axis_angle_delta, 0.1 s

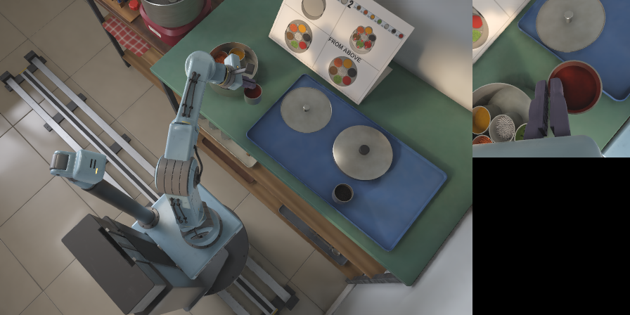R 484 110 134, 57 -48 -66, -65 -76 -1, 4. Base. Camera 54 -316 1166, 20 27 -94, 69 -73 -6

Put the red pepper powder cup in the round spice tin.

position: 1.7 2.8 -0.1; rotation: -0.02 -0.05 -1.00 6.3; gripper: 0.0
base: 0.0 0.0 0.0
